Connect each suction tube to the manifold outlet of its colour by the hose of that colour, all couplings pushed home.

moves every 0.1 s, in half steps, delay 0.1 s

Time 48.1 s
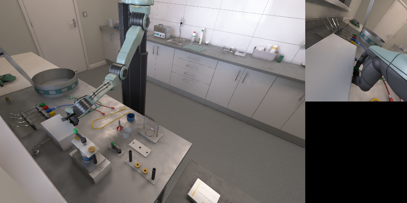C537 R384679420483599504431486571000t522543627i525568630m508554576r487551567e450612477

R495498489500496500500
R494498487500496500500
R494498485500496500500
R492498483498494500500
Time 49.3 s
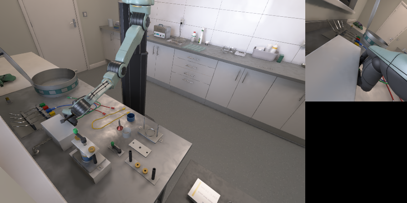C537 R381679417484599504427485566000t517544627i524568630m508554576r487551567e449608474

hold
R498498486500498500500
R501498494500502500500
R502498500500504500500
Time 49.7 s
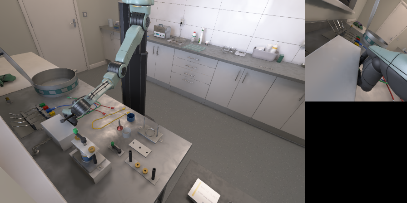C537 R381679417483599503427486567000t517544627i524568630m508554576r487551567e449608474

R505498505500504500500
hold
R506498503
hold
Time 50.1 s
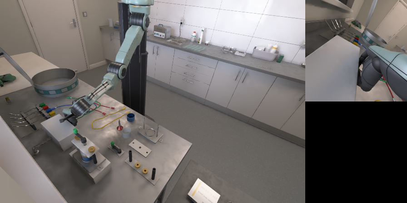C537 R382679417483599503429486569000t518544627i525568630m508554576r487551567e449610475

hold
R502498502500500500500
hold
hold
hold
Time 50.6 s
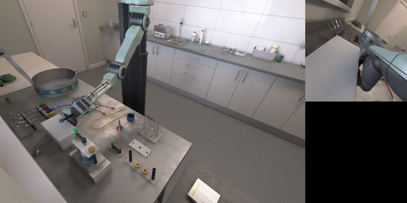C537 R382679417483599503429486569000t518544627i525568630m508554576r487551567e449609475

R500498500
hold
hold
hold
R500500500
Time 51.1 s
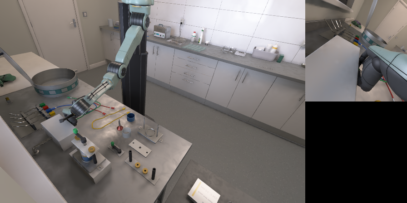C537 R381679417483599503429486569000t518544627i525568630m508554576r487551567e449609475

hold
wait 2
Rt507523486i505477484
R504498502t503509496i502490495
R505498505t500499500i500499500
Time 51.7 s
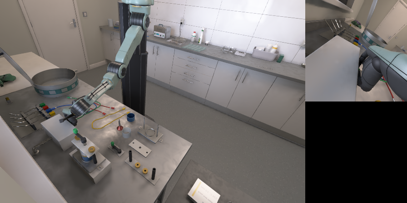C537 R381679417483599503429486569000t518544627i525568630m508554576r487551567e449609475

Ri499500500
Rt500500499i500501499
Ri500501499
Rt500498499i500502499
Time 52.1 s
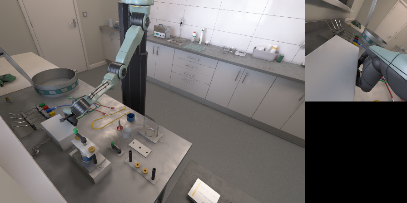C537 R382678418483599503429486569001t518541627i525570631m508554576r487551567e449610475

Rt501494500i499506500m500499503r500499503
Rt503491501i499510500m500498508r500499506
Rt503494501i499507500m500498509r500499506
Rt503498501i500503500m500500507r500499507
